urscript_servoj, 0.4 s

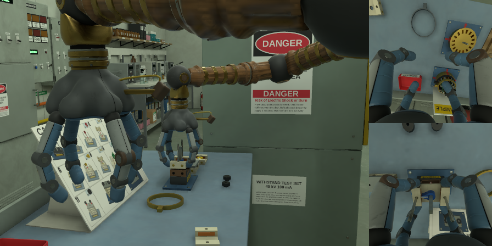R joints 37 72 -91 91 72 -90 -4, 722 -147 924, 0 0 -100, 52 85 0, 75, tips 0 -47 178, 48 -1 178, -1 48 178, -49 1 178. L joints 87 84 -86 113 86 -96 4, 539 541 1079, 0 0 -100, -93 37 0, 99, tips 0 59 179, 60 0 179, 0 -59 179, -59 0 179. Torso joints 388. Camera 154 1022 1274, 42 -89 -17, -91 -42 -2
servoj([0.6414, 1.2533, -1.5835, 1.5900, 1.2491, -1.5630, -0.0728]) # right
rq_move(157) # right
set_thumb([0.000, -0.047, 0.178]) # right
set_index([0.048, -0.001, 0.178]) # right
set_middle([-0.001, 0.048, 0.178]) # right
set_ring([-0.049, 0.001, 0.178]) # right
servoj([1.5137, 1.4745, -1.5006, 1.9767, 1.5077, -1.6713, 0.0722]) # left
rq_move(126) # left
set_thumb([0.000, 0.059, 0.179]) # left
set_index([0.060, 0.000, 0.179]) # left
set_middle([0.000, -0.059, 0.179]) # left
set_ring([-0.059, 0.000, 0.179]) # left
set_torso([0.388])

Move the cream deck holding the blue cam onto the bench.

servoj([0.6427, 1.2911, -1.5311, 1.6225, 1.2904, -1.6208, -0.0575]) # right
rq_move(176) # right
set_thumb([0.000, -0.037, 0.176]) # right
set_index([0.035, 0.002, 0.175]) # right
set_middle([0.000, 0.035, 0.174]) # right
set_ring([-0.036, -0.003, 0.175]) # right
rq_move(125) # left
set_middle([0.000, -0.060, 0.179]) # left
set_ring([-0.060, 0.000, 0.179]) # left
